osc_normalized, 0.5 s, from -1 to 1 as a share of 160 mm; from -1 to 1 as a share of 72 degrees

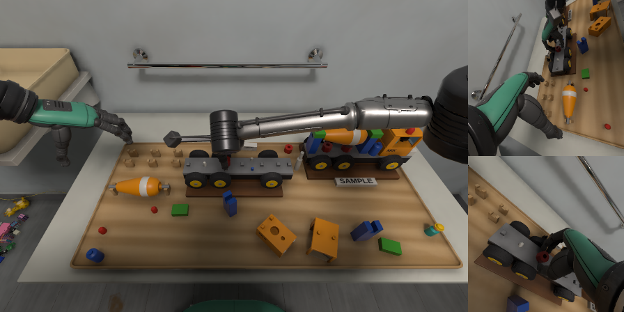R 497 25 842, -2 -5 -100, 100 4 -2, 32, tips 15 24 124, 24 70 125, 7 70 125, -10 40 66, -21 39 60. L 444 302 940, 0 1 -100, -53 85 1, 96, tips 15 19 120, 21 -112 120, 4 -113 121, -12 -113 118, -29 -110 98. Base. Head 0 43. Camera 136 0 1291, 64 0 -77, 0 -100 0

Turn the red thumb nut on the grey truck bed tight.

[0.008, -0.013, 0.005, 0.006, 0.023, 0.653, 0.34, 0.000, 0.000, 0.000, 0.000, 0.000, 0.000, 0.000, 0.000, 0.000, 0.000, 0.000, 0.000, 0.000, 0.000, 0.000, 0.000, 0.000, 0.000, 0.000, 0.000, 0.000, -1.00, 0.000, 0.000, 0.000, 0.000, 0.000, 0.000, 0.000, 0.000, 0.000, 0.000, 0.000, 0.000, 0.000, 0.000, 0.000, 0.000, 0.000, 0.000, 0.000, 0.000]
